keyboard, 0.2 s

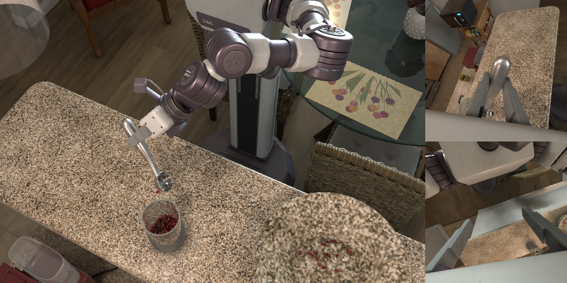R -120 690 948, 19 98 -2, 85 -18 -50, 104. L -215 845 529, -71 70 -9, 35 47 81, 26. Camera 1058, -4 85 52, 100 5 0

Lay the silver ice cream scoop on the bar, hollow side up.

L> a3 f25 w20 k2 e3 l7 x26
